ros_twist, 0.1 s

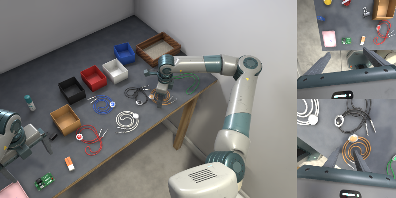R 505 -434 12, 0 0 -100, 45 -89 0, 54. L 568 207 201, 0 0 -100, 0 -100 0, 128. Camera 70 247 1056, 37 -49 -79, -74 -66 6

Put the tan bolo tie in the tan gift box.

right_twist: {linear: {x: -0.004, y: 0.004, z: 0.000}, angular: {x: 0.00, y: 0.00, z: 0.00}}
right_gripper: {position: 0.054}
left_twist: {linear: {x: -0.001, y: 0.001, z: 0.000}, angular: {x: 0.00, y: 0.00, z: 0.00}}
left_gripper: {position: 0.128}
